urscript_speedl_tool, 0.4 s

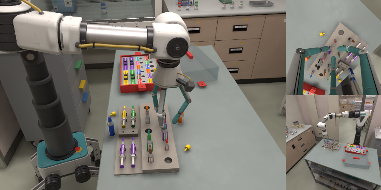R 54 504 582, -1 100 0, -99 -1 -12, 32, tips 0 -23 199, 19 11 200, -19 11 200. Base. Camera 629, -2 57 82, 100 4 0

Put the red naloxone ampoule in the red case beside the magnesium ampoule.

speedl(in_tool([0.019, 0.001, 0.079, 0.00, 0.00, -0.01]), a=5)
rq_move(209)
set_thumb([0.000, 0.000, 0.000])
set_index([0.000, 0.000, 0.000])
set_middle([0.000, 0.000, 0.000])
set_base([0.000, 0.000, 0.000])
